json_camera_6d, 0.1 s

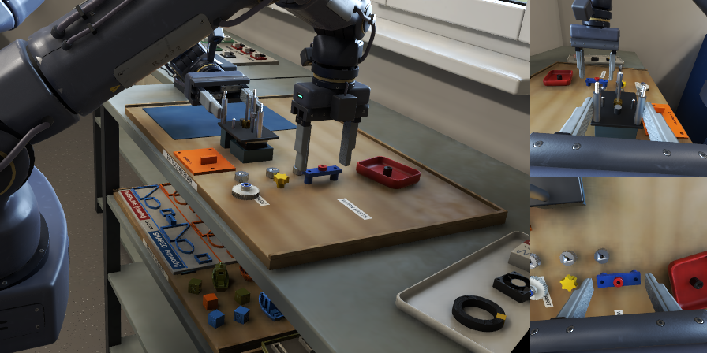R 92 -27 996, -8 92 38, 88 -11 45, 70. L -48 -118 1112, 44 50 -75, -89 11 -45, 65. Camera 405, 8 -92 -39
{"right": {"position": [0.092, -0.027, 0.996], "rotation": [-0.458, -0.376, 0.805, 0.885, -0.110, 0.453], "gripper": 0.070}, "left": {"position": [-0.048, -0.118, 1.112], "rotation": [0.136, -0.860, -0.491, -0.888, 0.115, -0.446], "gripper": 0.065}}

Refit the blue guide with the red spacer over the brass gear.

{"right": {"position": [0.091, -0.015, 1.001], "rotation": [-0.458, -0.377, 0.805, 0.885, -0.111, 0.451], "gripper": 0.070}, "left": {"position": [-0.048, -0.116, 1.112], "rotation": [0.138, -0.858, -0.495, -0.888, 0.115, -0.446], "gripper": 0.055}}
